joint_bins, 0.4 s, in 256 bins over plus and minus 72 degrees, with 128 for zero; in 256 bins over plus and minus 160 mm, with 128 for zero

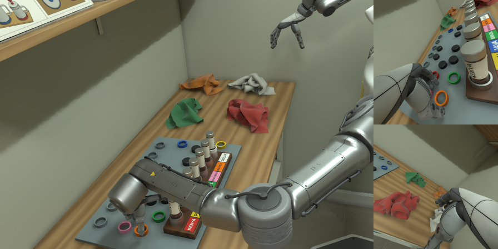R joints 22 138 -15 137 103 -37 48, 471 -398 1102, 0 0 -100, 100 0 0, 104, tips 9 -10 133, 25 112 135, 7 113 135, -11 113 131. L joints 42 80 -42 84 108 -56 -36, 647 527 849, 0 -1 -100, -75 66 -1, 55, tips 13 -15 134, 26 -86 135, 7 -86 135, -11 -43 71. Torso joints 621. Base. Camera 64 1085 1602, 48 -73 -49, -86 -49 -12

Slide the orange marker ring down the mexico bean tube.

128 128 128 128 128 128 128 255 128 128 128 128 128 128 128 128 128 128 128 128 128 128 128 127 129 128 127 134 128 128 128 128 128 128 128 128 128 128 128 128 128 128 128 128
